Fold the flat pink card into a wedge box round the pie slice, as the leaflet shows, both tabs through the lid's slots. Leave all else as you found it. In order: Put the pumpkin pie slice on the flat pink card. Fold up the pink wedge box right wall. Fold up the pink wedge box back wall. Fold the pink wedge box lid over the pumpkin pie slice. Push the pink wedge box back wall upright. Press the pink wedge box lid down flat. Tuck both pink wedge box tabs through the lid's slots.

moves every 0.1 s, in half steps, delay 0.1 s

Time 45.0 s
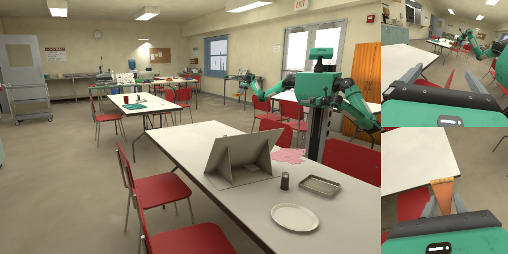C516 R620590860440577479467500594044e702608923 L716581707435508575575494566110e830627674

B512537488
B510529490
B507521493
B504513496
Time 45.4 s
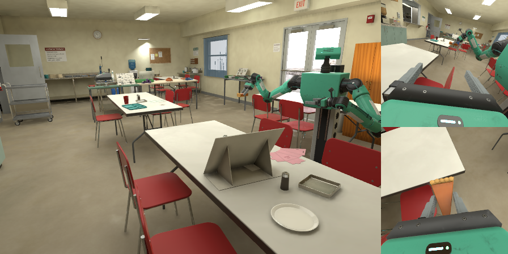C516 R627590852439577481470500595044e711608913 L718581696437508577577494563110e831627660

hold
hold
hold
hold
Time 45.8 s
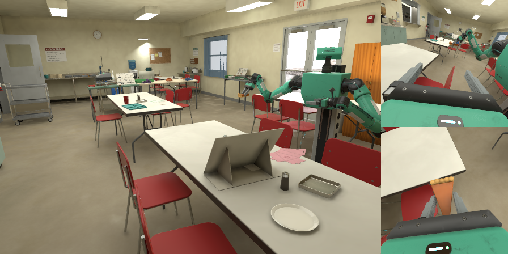C516 R628590852439577481470500596044e712608912 L718581696437508577577494563110e831627659

hold
hold
hold
hold
R503492501 L503492501
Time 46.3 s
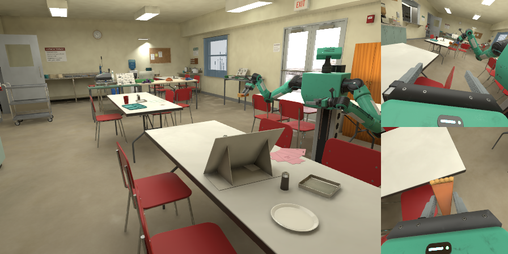C516 R628590852439577481470500595044e712608912 L718581696437508577577494563110e831627659

R503478501e497480499 L502478499e497482499
R504460498e498462501 L504464498e500464500
R504454498e498454501 L504456500e501458502
R504458500e500458500 L504462500e501460502
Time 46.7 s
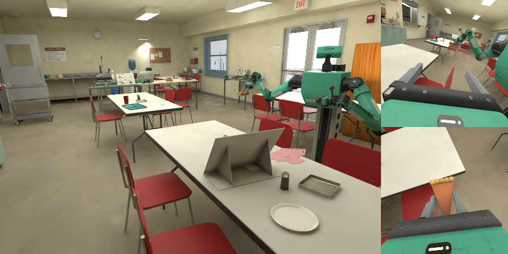C516 R628584852439577481470500595044e712602912 L718576696437508577577494563110e831621659

R503470501e502470499 L503472501e501470502
hold
hold
hold
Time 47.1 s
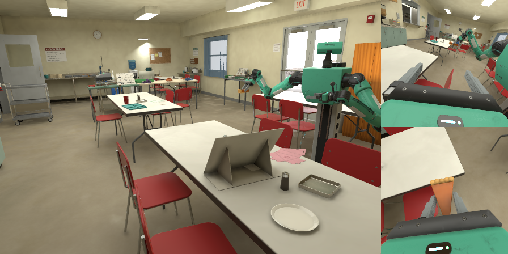C516 R628580852439577481470500595044e712598912 L718571696437508577577494563110e831617659

hold
hold
B501501501
B508506503
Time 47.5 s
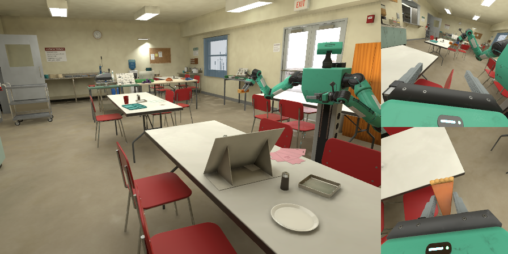C516 R628580851439577481470500595044e712598911 L718571696437508577577494563110e831617659

B518514507
B528522511
B537529515
B543534517
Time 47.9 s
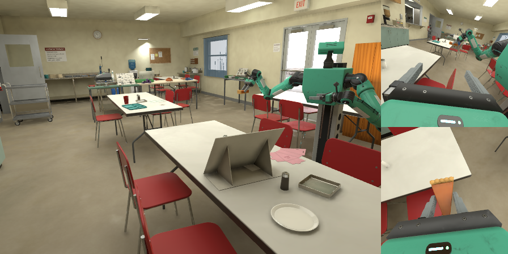C516 R623580832440577479467500594044e705598895 L718571679435508575575494566110e833617646

B546537519
B547537519
B545535518
B540532516
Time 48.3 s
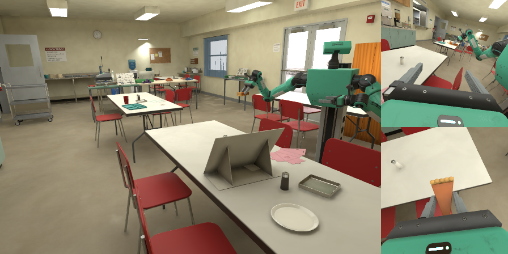C516 R616580796441577476462500592044e695598864 L720571649431508572571494570110e836617623

B532526514
B523518510
B512509505
hold
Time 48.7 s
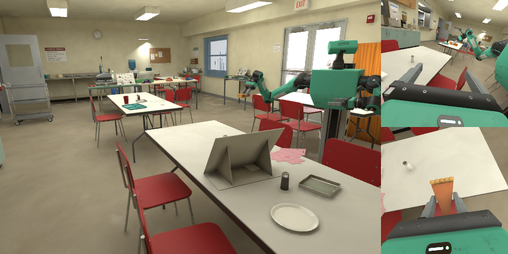C516 R613580777442577474459500591044e690598848 L722571633428507569569494572110e838617611

hold
hold
hold
hold
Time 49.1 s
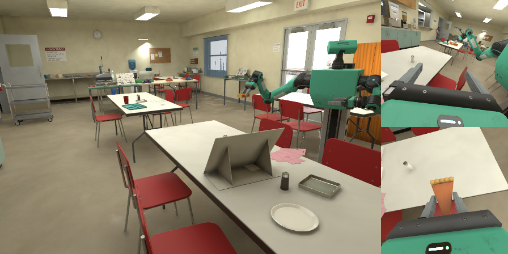C516 R613580778442577474459500591044e690598848 L721571634428508569569494572110e838617611

hold
hold
hold
hold
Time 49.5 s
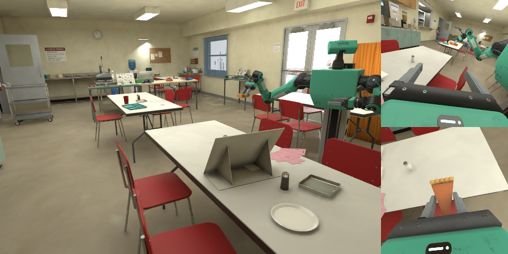C516 R613580778442577474459500591044e690598848 L721571634428508569569494572110e838617611

hold
E490500
E465500
E432499
E403499
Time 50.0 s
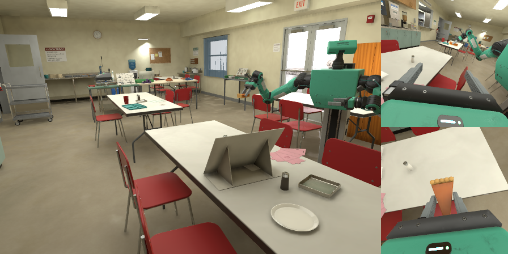C516 R613580778442577474459500591044e690598848 L721571634428508569569494572110e838617611

E390499
E397500
E423500
hold
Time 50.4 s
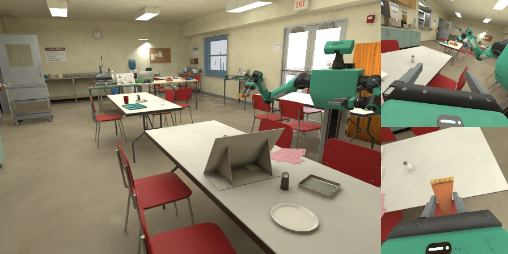C516 R613580778442577474459500591044e690598848 L721571634428508569569494572110e838617611

hold
hold
hold
hold
hold
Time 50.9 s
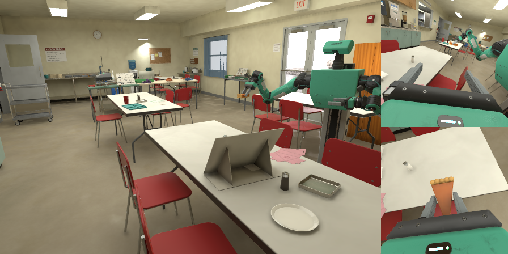C516 R613580778442577474459500591044e690598848 L721571634428508569569494572110e838617611

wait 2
L500500500
L497502498497498500500
L492504497493494503500
L488508496490494503500
L483510493489492502500
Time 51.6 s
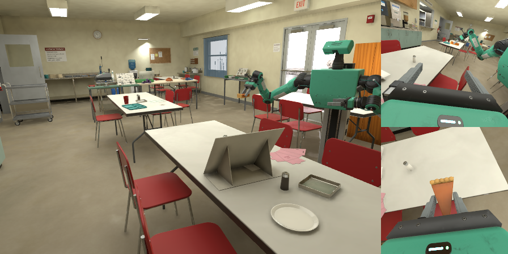C516 R613580778442577474459500591044e690598848 L720572634427509567567497574110e837617611

L478512489486490502500
L475514487480488503500
L470514486479486505500
L468514482477484505500
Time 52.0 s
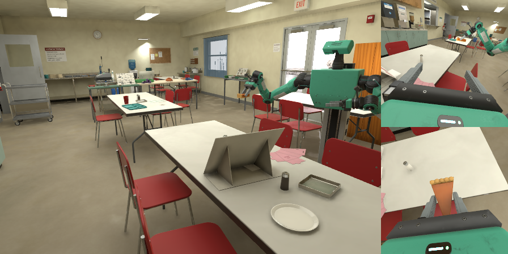C516 R613580778442577474459500591044e690598848 L714575631421516560561508579110e835616609

L465516480473484507500e491488489
L462516478470484508500e489486487
L463514476467482508500e487488488
L463510473462482512500e485488490
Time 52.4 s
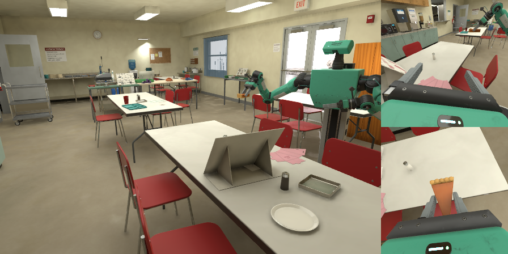C516 R613580778442577474459500591044e690598848 L705579627414522546551528581110e833613607

L461506472459482513500e484486488
L461500472457482516500e484486488
L463496473453484518500e484486488
L464490474450484518500e482484487
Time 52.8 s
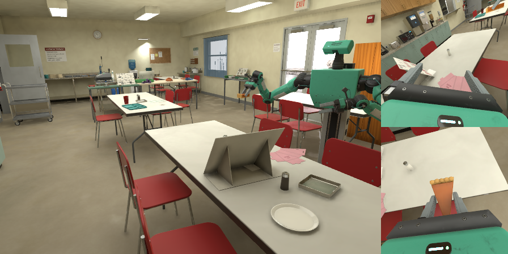C516 R613580778442577474459500591044e690598848 L696580621407524527536558573110e829610604

L466484476447486519500e480482486
L467476481443488521500e480480486
L469472488439490523500e480480486
L471466496437492523500e480480486
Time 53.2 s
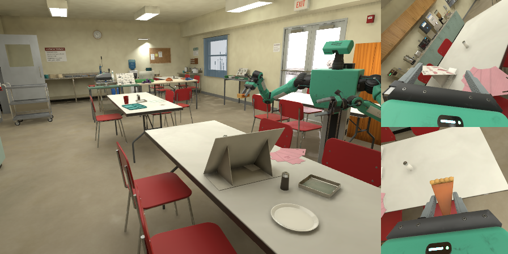C516 R613580778442577474459500591044e690598848 L688576616402516509519588544110e825606601

L475462504435494525500e480478486
L477458515431496527500e482476487
L480460528427500527500e482476487
L485460541427504527500e480474486
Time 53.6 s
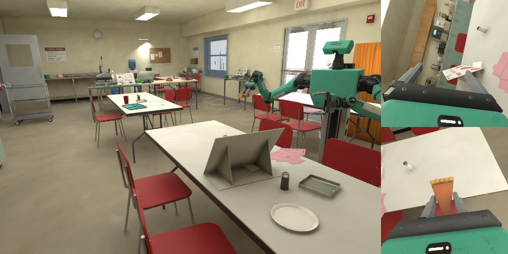C516 R613580778442577474459500591044e690598848 L681568618400499502499600495110e821601598

L488464551424506527500e480474486
L493472561423510526500e482472487
L498482572421512525500e482470487
L500492579421514525500e482470487
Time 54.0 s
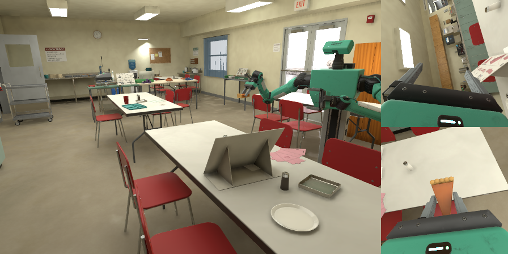C516 R613580778442577474459500591044e690598848 L678562630402483513478578442110e817595596

L504506584419518523500e483468486
L509520587418520522500
L513536585417520520500
L516550580417522517500
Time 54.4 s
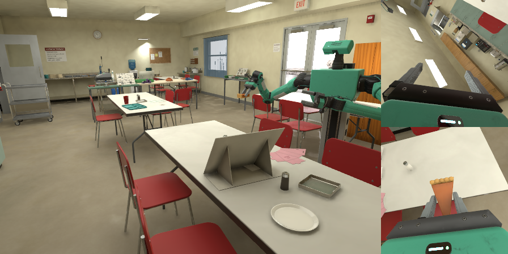C516 R613580778442577474459500591044e690598848 L679565649409482538458526413110e814589593

L521564574417524517500e488462486
L525576562416526514500e487470491
L524586549419526511500e486470492
L526594533419524511500e486466492
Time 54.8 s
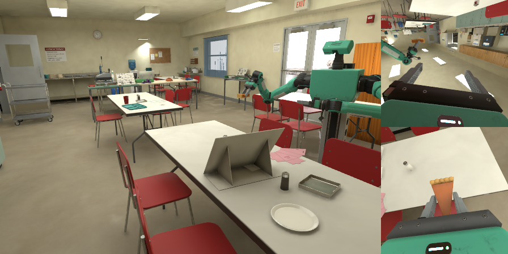C516 R613580778442577474459500591044e690598848 L683581664419503559443466425110e811581591

L528598520418524508500e489468492
L527600504419524506500e489468492
L525598489422522506500e487468493
L524594473425522505500e490468493
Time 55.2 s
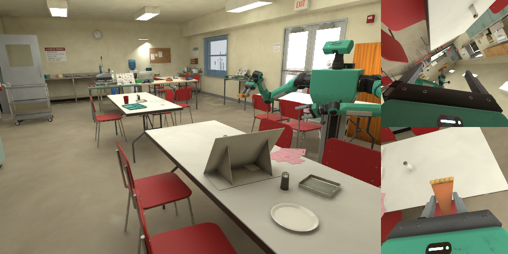C516 R613580778442577474459500591044e690598848 L688603667430536561437428470110e809575589

L525588459426522504500e489468495
L523580447427520502500
L520570441430518502500
L516560436433516501500
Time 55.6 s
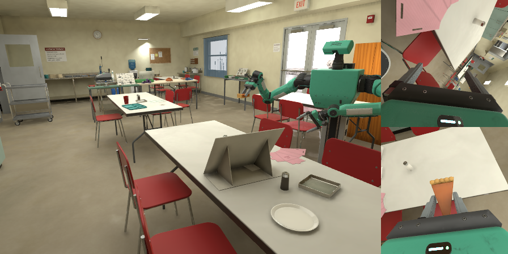C516 R613580778442577474459500591044e690598848 L693622657437564544439424523110e808568588

L516550430437514502500e492470497
L513540426440514501500e495472497
L511528427443512501500e494478498
L510520431447512502500e494476498
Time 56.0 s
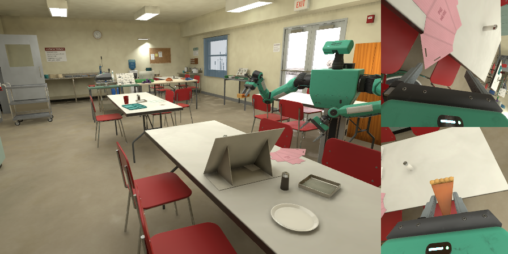C516 R613580778442577474459500591044e690598848 L696633639439578514446447565110e807563587

L509512433450510501500e497478498
L506508436454508502500e496482499
L505502442459508503500e496482499
L506498447463508500500e496482499
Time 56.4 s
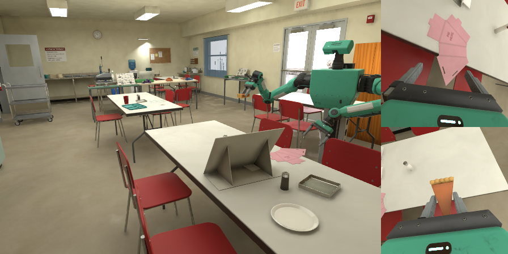C516 R613580778442577474459500591044e690598848 L697635626438579493451469582110e806558587

L504494453466506500500e496486499
L503492461470504501500e498490499
L503492465476504503500e497492500
L504492471479504502500e497492500
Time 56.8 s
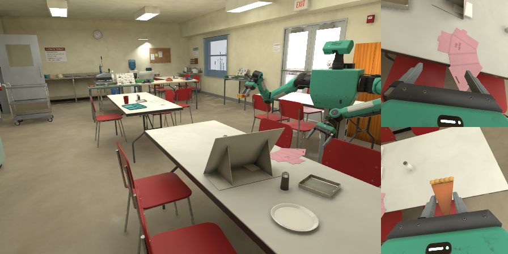C516 R613580778442577474459500591044e690598848 L697634617437575477456490589110e806556587

L503492478484502501500e497494500
L502492487489502502500e497494500
L501496491e497496500
L502498497497500500500e497500500
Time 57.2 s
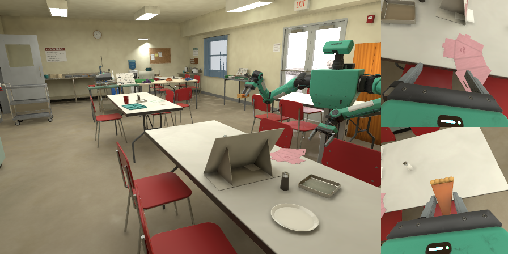C516 R613580778442577474459500591044e690598848 L697633612436571471458499591110e806554587

Le497500500
hold
L503498500
hold
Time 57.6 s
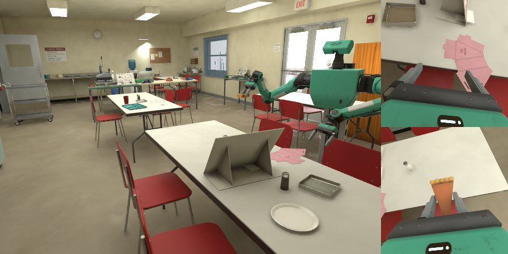C516 R613580778442577474459500591044e690598848 L697633612436571470458500591110e806554587

hold
hold
L504496501
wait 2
R505502496500498500500 L503498500
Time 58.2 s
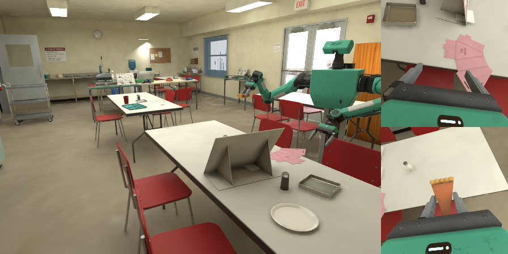C516 R613580778442577474459500591044e690598848 L697632612436571470458500591110e806554587

R516528477500484500500
R526558457499470502500
R530570448499462502500
R534572446500462500500
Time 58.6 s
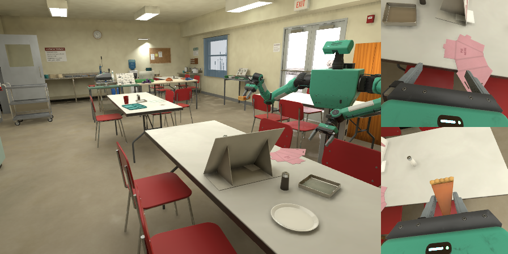C516 R616589772446577465446500584044e696603847 L697632612436571470458500591110e806554587

R535572444500462500500 L503498500
R535570441499462502500
R532566434499462502500
R533562426500462500500
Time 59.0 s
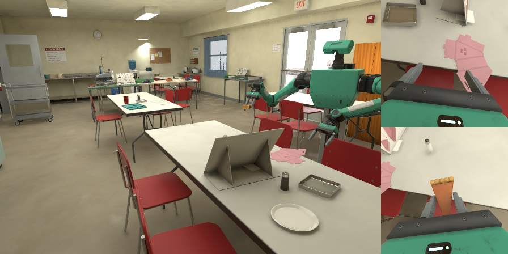C516 R623605759458577452424500565044e701607847 L697632612436571470458500591110e806554587

R532556417500462500500
R531550409497464500500
R530542403497468500500e442484481
R528534399500470500500e429478476
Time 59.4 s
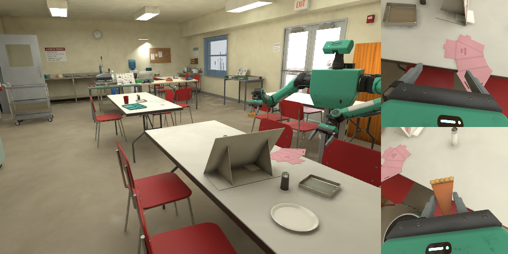C516 R629618740473576442409500543044e693606844 L697632612436571470458500591110e806554587

R526526398500472500500
R523522399499474502500
R524518397499474502500
R523514396498476499500e437520420
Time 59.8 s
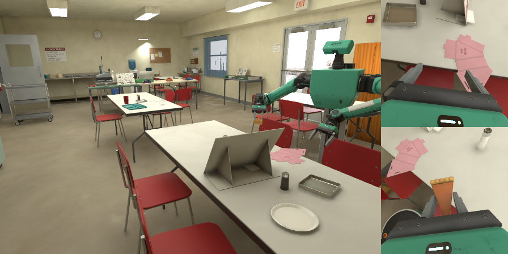C516 R634625718485577438403500523044e676603834 L697632612436571470458500591110e806554587

R521512395498478499500e449540407
R520510394499478502500e457546398
R519508394499480502500e466544392
R519506394499480502500e473540390
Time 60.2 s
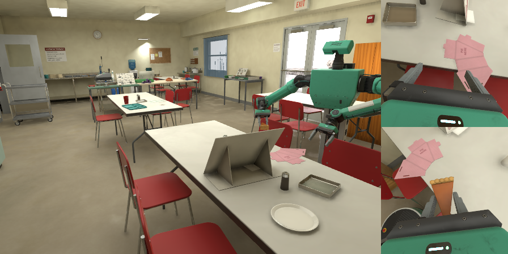C516 R638628695496577436400500506044e667612813 L697632612436571470458500591110e806554587

R519506394500480500500e477536388
R518506395500480500500
R518506395499480502500
R520508396499480502500
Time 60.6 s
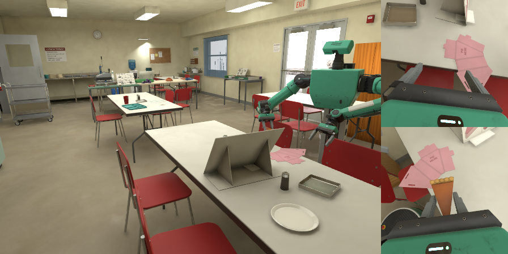C516 R641631672506577436400500491044e662618789 L697632612436571470458500591110e806554587

R520508396498482499500
R518508395500482500500
R519510398499480502500
R520516399499480502500e509498391
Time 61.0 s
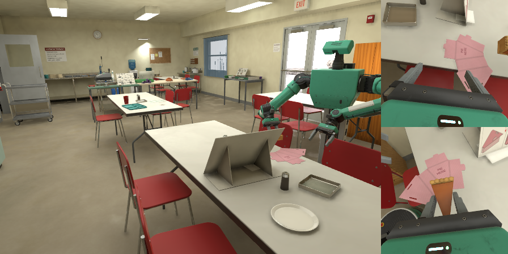C516 R645633648515577438403500476044e661619766 L697632612436571470458500591110e806554587

R523526403500480500500
R527536411500480500500
R524540429499484502500
R520536448499488502500
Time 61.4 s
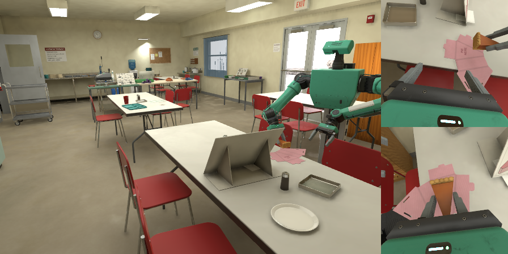C516 R650641628525577441408500461044e664618746 L697632612436571470458500591110e806554587

R511520474
R505506493
R500498503498500499500
hold
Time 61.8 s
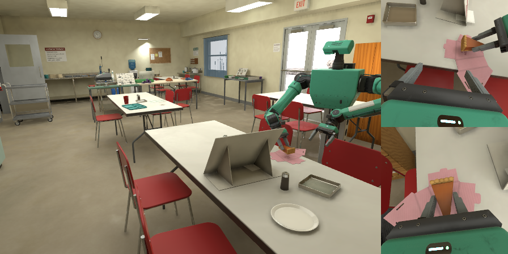C516 R652645622527577442409500458044e666618742 L697632612436571470458500591110e806554587

hold
hold
hold
R500498503
R499498504
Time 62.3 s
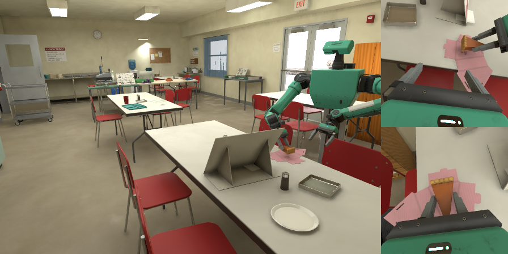C516 R652645623527576442409500458044e666618743 L697632612436571470458500591110e806554587

hold
hold
hold
R504514501
R507532500
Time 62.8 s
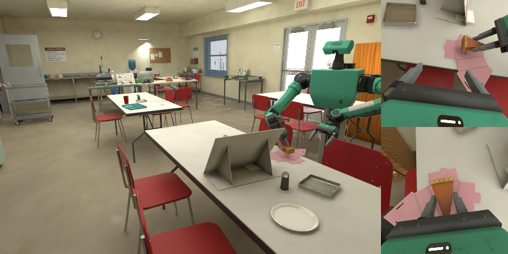C516 R652646623527576442409500458044e666618743 L697632612436571470458500591110e806554587

R509536501
R506526502502500501500
R504514501
hold
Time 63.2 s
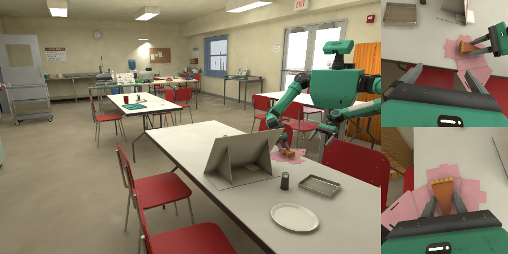C516 R653653623527577442409500458044e667620743 L697632612436571470458500591110e806554587

hold
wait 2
R500500503
R499502502
R500504503
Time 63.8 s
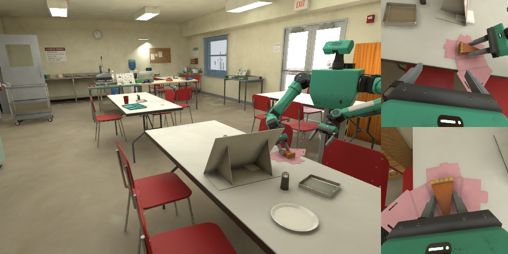C516 R653653623527577442410500457044e668620743 L697632612436571470458500591110e806554587

R502502501498498499500
R502498501500500500500
hold
R502496501500500500500
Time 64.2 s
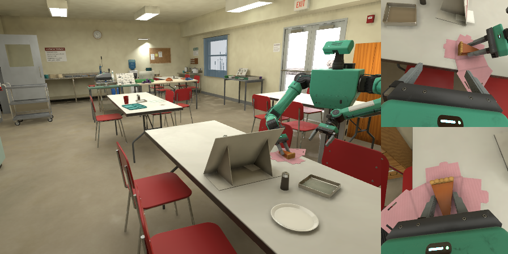C516 R653654623527577442410500457044e668620743 L697632612436571470458500591110e806554587

hold
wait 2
R502498501500500500522
hold
hold
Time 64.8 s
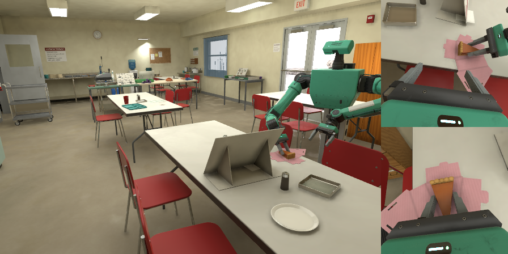C516 R653654622527577442410500457060e668620743 L697632612436571470458500591110e806554587

hold
hold
hold
R497460505502500501500
R490428510506502502512
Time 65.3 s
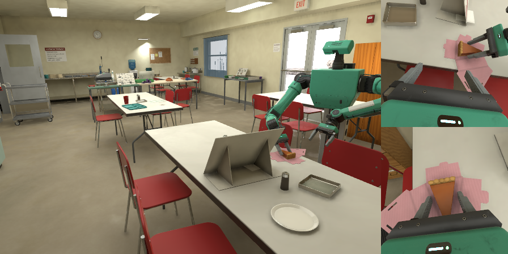C516 R653651623527577443410500457066e667619743 L697632612436571470458500591110e806554587

R480440518517506504500
R474476526527510507500
R469494530531512508500
R468500531533510509500 L497502505500500500460
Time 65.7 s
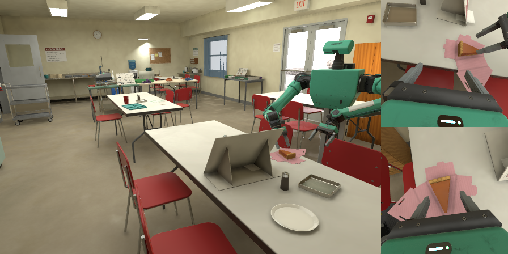C516 R647643628520587455407503464078e661611741 L697632612436571470458500591110e806554587

R468502531532510510500 L470516528500500500460
R468504531532510510500 L443532553500500500460e417536524
R470506532531510508500 L430542568500500497460e401540532
R471506531531512508500 L430542568501500498460e404538537
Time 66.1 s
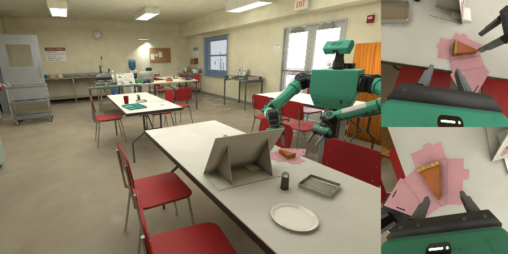C516 R640644634512596476404505472078e658605737 L687639621436571470458500591034e792560591

R476510527533512509500 L431542566501500498466e411542542
R485512521530510509500 L433540563e415542547
R491516516526508509500 L442534557e429536545
R496516509523506506500 L454526543e445530539
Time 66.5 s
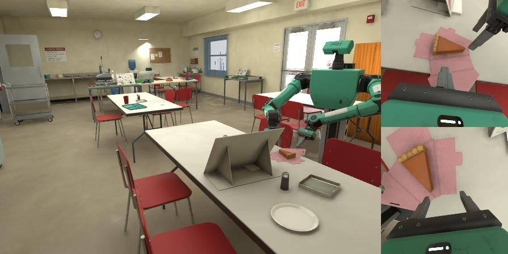C516 R636648639505600498402504481078e658600730 L672648634437572471458500591000e774568601

R500508503512504504500 L475514524500498500500e468518524
R503502502 L494504508
hold
hold
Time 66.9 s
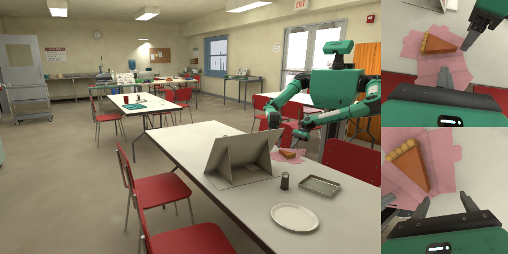C516 R636649639503600503402504483078e659600728 L668650637438572470457500590000e770570604

hold
hold
R503498500
R503500500
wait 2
